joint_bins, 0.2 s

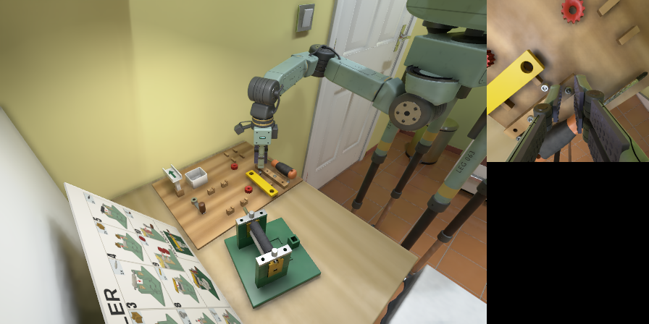R joints 73 100 -87 113 -80 89 59, 661 -122 43, 0 0 -100, -33 -95 0, 15. Torso joints 588. Base. Camera 895 455 532, -22 -75 -62, -96 29 -1

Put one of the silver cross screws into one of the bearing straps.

128 127 127 128 127 127 128 33 128 128 128 128
